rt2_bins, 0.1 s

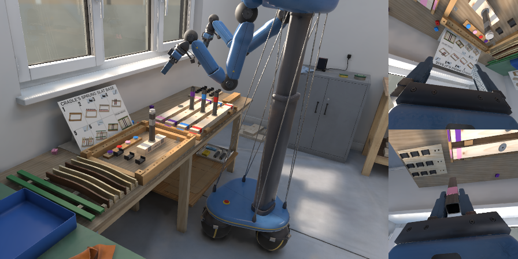R 673 -173 418, 27 4 -96, -31 95 -5, 30. L 386 475 401, 44 38 -82, -65 76 0, 94. Base. Camera -824 1576 790, 60 -68 -41, -73 -68 7

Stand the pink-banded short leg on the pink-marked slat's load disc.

0 128 128 125 128 128 128 255 128 128 125 128 128 128 0 128 128 128
